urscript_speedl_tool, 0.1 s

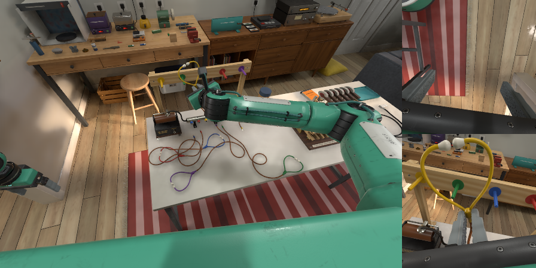R -16 415 554, -30 35 89, 86 -30 41, 10. L -592 616 219, 0 100 0, -99 0 -10, 110. Base. Head -6 52. Camera 691, 0 79 61, 100 0 0

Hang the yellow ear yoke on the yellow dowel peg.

speedl(in_tool([-0.068, -0.235, 0.085, -0.31, 0.07, 0.10]), a=5) # right
rq_move(255) # right
speedl(in_tool([0.000, 0.000, 0.000, 0.00, 0.00, 0.00]), a=5) # left
rq_move(0) # left
set_base([0.000, 0.000, 0.00])
set_head([0.00, 0.00])
